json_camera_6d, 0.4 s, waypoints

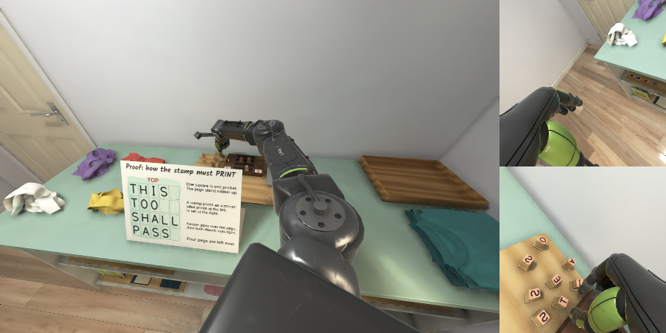R -157 -71 909, 1 77 64, -20 -63 75, 10, tips 15 29 124, 15 65 126, 7 43 74, -10 40 66, -21 39 60. L -569 230 103, 0 76 65, 87 32 -38, 96, tips 15 12 123, 21 -106 124, 4 -106 125, -13 -107 122, -28 -104 102. Base. Head -60 40. Camera 617, 0 -76 -65
{"right": {"position": [-0.157, -0.071, 0.909], "rotation": [-0.979, 0.138, -0.148, -0.202, -0.627, 0.753], "gripper": 0.010, "thumb": [0.015, 0.029, 0.124], "index": [0.015, 0.065, 0.126], "middle": [0.007, 0.043, 0.074], "ring": [-0.010, 0.040, 0.066], "little": [-0.021, 0.039, 0.060]}, "left": {"position": [-0.569, 0.230, 0.103], "rotation": [0.496, -0.561, 0.662, 0.868, 0.321, -0.379], "gripper": 0.096, "thumb": [0.015, 0.012, 0.123], "index": [0.021, -0.106, 0.124], "middle": [0.004, -0.106, 0.125], "ring": [-0.013, -0.107, 0.122], "little": [-0.028, -0.104, 0.102]}, "base": [0.000, 0.000, 0.000], "head": [-1.052, 0.701]}

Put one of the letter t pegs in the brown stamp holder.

{"right": {"position": [-0.165, -0.061, 0.918], "rotation": [-0.974, 0.144, -0.173, -0.225, -0.626, 0.747], "gripper": 0.010, "thumb": [0.015, 0.029, 0.124], "index": [0.015, 0.064, 0.125], "middle": [0.007, 0.043, 0.074], "ring": [-0.010, 0.040, 0.066], "little": [-0.021, 0.039, 0.059]}, "left": {"position": [-0.569, 0.230, 0.103], "rotation": [0.496, -0.561, 0.662, 0.868, 0.321, -0.379], "gripper": 0.096, "thumb": [0.015, 0.012, 0.123], "index": [0.021, -0.106, 0.124], "middle": [0.004, -0.106, 0.125], "ring": [-0.013, -0.107, 0.122], "little": [-0.028, -0.104, 0.102]}, "base": [0.000, 0.000, 0.000], "head": [-1.050, 0.700]}
